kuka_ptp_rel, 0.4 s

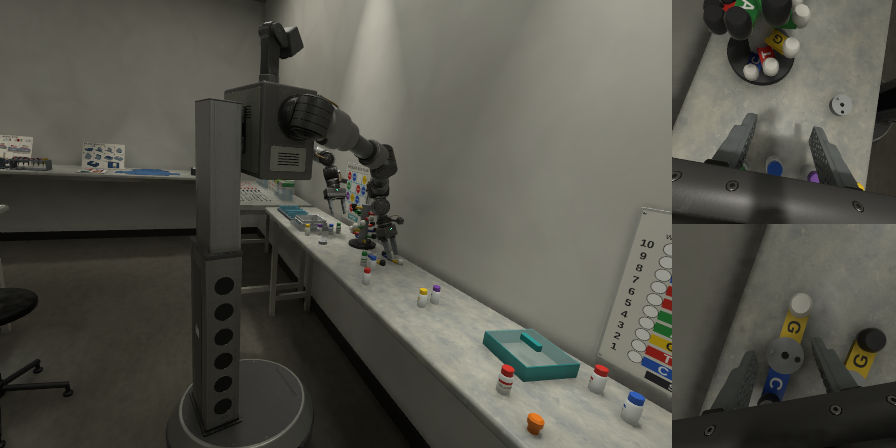R joints 75 -9 -125 47 -71 -8 41, 590 -128 28, 15 -37 -91, -93 -38 0, 58. L joints 80 42 -103 82 -50 22 -144, 550 240 135, -6 -54 -84, -99 11 -1, 58. Torso joints 843. Base. Camera -413 -1085 467, 57 79 -24, 82 -56 9

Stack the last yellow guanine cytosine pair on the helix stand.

R: PTP_REL {A1 -1.18, A2 -0.61, A3 -0.70, A4 -2.50, A5 0.95, A6 0.39, A7 -1.29}
L: PTP_REL {A1 0.00, A2 -0.05, A3 -0.01, A4 -0.05, A5 -0.01, A6 0.01, A7 0.00}
